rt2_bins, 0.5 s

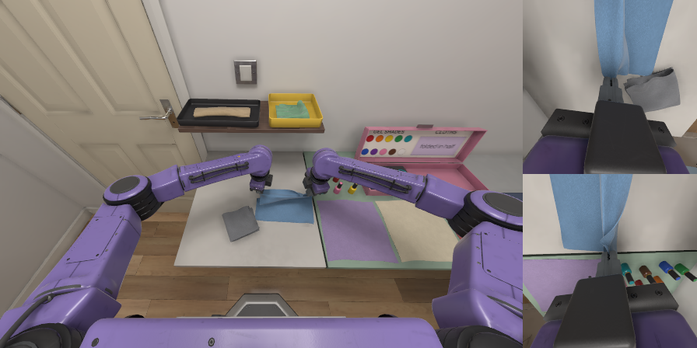R 527 -200 86, 14 0 -99, 96 23 14, 3. L 535 5 90, 14 0 -99, -96 25 -13, 2. Base. Head 0 50. Camera 127 -1 679, 64 0 -77, 0 -100 0

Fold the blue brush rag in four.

0 97 130 107 128 151 182 252 96 130 104 129 150 67 250 128 128 128 128 128
